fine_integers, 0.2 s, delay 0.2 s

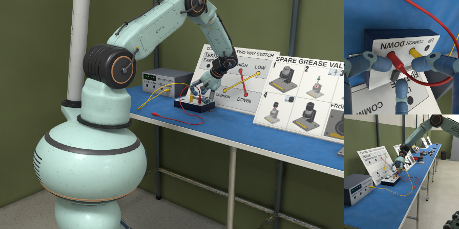R 485 372 68, -16 60 -78, -8 78 62, 30, tips 0 -23 132, 20 12 133, -20 11 132. Base. Camera -330 -1082 513, 40 86 -30, 91 -42 0
48452,37188,6827,1951,-28431,-9750,3030,0,-2321,13248,2015,1175,13270,-1982,1150,13239,0,0,0

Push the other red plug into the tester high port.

48607,36735,7164,1949,-28428,-9749,3030,0,-2330,13264,2001,1179,13253,-2042,1188,13273,19,8,-5
